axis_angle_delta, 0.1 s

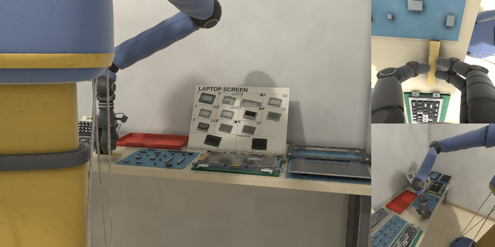R 605 -168 15, 0 0 -100, -92 39 0, 9, tips 0 -17 158, 15 15 160, -15 14 160. Base. Camera -1107 -268 442, 98 -12 -18, -12 -99 0

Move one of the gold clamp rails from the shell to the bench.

position: 0.0 0.1 -0.5; gripper: 0.7; thumb: 0.0 0.1 -0.1; index: 0.0 -0.1 -0.1; middle: 0.0 -0.1 0.0
base: 0.0 0.0 0.0
